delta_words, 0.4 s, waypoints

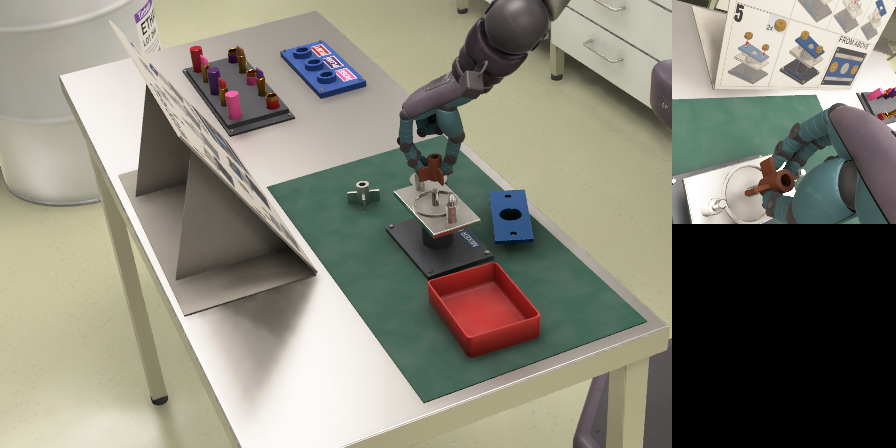R 54 769 1300, 0 100 0, -92 0 38, 17, tips 15 29 124, 23 61 126, 6 60 126, -10 40 61, -21 39 55. Base. Camera 903, -5 55 83, 100 10 0

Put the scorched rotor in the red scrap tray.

R right 16 up 18 near 65 tipaway 0 close 15t501521493i499489496m499489495r500501497l500501497 B500500500
